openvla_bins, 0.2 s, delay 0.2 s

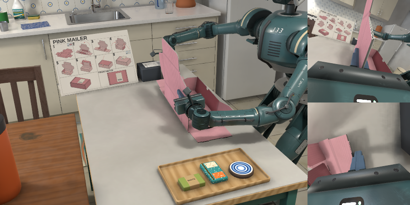R 68 -120 1812, -8 100 1, -23 -3 97, 0. L 110 -41 1385, -28 -49 83, 96 -23 18, 3. Base. Camera 1515, -4 -90 -43

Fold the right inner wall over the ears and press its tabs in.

129 117 116 126 129 133 0 127 128 131 124 129 127 0 128 128 128
